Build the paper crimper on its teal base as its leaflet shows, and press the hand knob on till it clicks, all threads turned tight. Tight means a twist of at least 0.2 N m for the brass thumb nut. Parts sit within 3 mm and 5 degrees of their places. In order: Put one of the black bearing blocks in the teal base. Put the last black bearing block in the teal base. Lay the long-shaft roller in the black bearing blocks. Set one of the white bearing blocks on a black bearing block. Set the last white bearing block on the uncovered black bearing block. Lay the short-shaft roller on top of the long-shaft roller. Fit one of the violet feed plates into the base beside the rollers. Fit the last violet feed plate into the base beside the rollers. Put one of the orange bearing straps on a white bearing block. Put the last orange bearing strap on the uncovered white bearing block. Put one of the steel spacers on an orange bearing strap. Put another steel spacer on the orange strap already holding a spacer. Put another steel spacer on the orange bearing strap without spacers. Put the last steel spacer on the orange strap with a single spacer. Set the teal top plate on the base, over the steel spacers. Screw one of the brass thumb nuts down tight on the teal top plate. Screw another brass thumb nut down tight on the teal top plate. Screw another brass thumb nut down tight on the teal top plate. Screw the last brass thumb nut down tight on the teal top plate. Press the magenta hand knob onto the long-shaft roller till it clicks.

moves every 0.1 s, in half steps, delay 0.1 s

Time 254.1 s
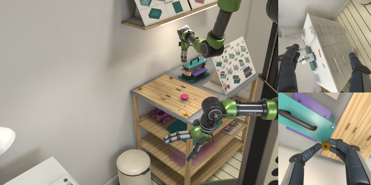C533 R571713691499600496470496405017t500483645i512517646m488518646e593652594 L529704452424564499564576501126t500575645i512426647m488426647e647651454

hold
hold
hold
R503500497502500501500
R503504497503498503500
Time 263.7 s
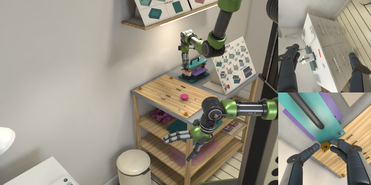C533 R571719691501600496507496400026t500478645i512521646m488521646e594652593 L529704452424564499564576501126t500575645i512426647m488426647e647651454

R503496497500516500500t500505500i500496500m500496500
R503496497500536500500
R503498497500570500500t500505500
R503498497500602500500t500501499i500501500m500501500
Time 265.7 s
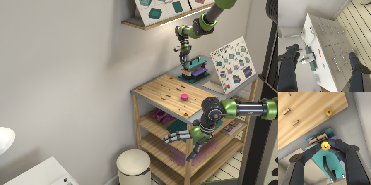C533 R571720690500600505478495597014t500485644i512516645m488516645e587631626 L529704452424565499565576501126t500575645i512426647m488426647e647651454

R500496500500620503500
R500496500500630503500
R502496501502638504500
R502496501502642504500
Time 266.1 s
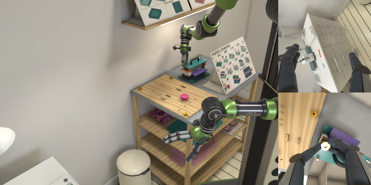C533 R571720690503600504543495590014t500484644i512516645m488516645e591635623 L529704452424565499565576501126t500575645i512426647m488426647e647651454

R502496501502642504500
R502496501502644504500
R503496500502644504500
R503496500503644503500
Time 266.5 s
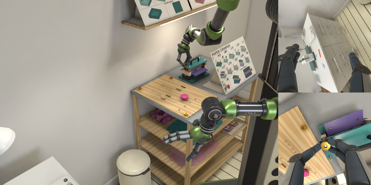C533 R570720690506600501595494531014t500484644i512515645m488516645e596643612 L529704452424565499565576501126t500575645i512426647m488426647e647651454

R504496501503644503500
R506498500504644501500
R506496500504640501500
R504496498504634501500
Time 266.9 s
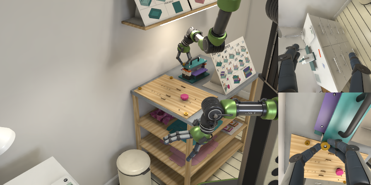C533 R570720691505600496587494451014t500484645i512515645m488515645e597650600 L529704452424565499565576501126t500575645i512426647m488426647e647651454

R503496500506602502500
R503496500506560502500m500494498
R503496500504526501500
hold
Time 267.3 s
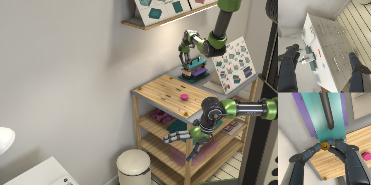C533 R571720691502600495544495411014t500483645i512515645m488515645e596652594 L529704452424565499565576501126t500575645i512426647m488426647e647651454

hold
hold
R501496498503484500500t500509496i500495498m500495498
R501494498503464500500t500502500i500499500m500499500
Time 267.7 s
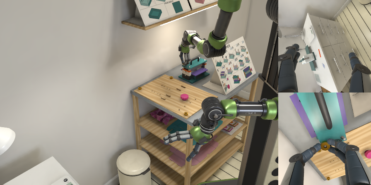C533 R571720691501600496538496408014t500484645i512515645m488515645e596652593 L529704452424565499565576501126t500575645i512426647m488426647e647651454

R501494496500428500500t500499500i500501500m500501500
R501496496500398500500t500498500i500502500m500503500
R500496497500376500500t500498500i500503500m500503500
R500498497502366501500t500499499
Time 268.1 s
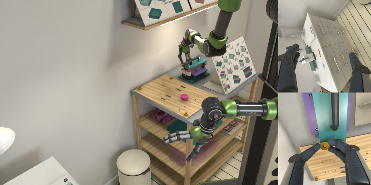C533 R571719691503600496560495420018t500481645i512516646m488516646e597651595 L529704452424564499564576501126t500575645i512426647m488426647e647651454

R500496497500362503500
R500496497500360503500
R501496498500362503500
R501496498499362502500
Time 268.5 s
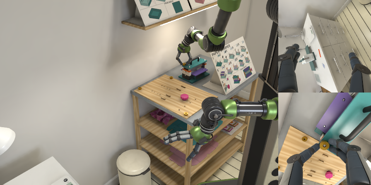C533 R571720690505600500600495494022t500479645i512518646m488518646e597647605 L529704452424564499564576501126t500575645i512426647m488426647e647651454

R501496498499362502500
R500496497497362500500
R501496496497364500500
R501496496497366500500i500501500m500501500
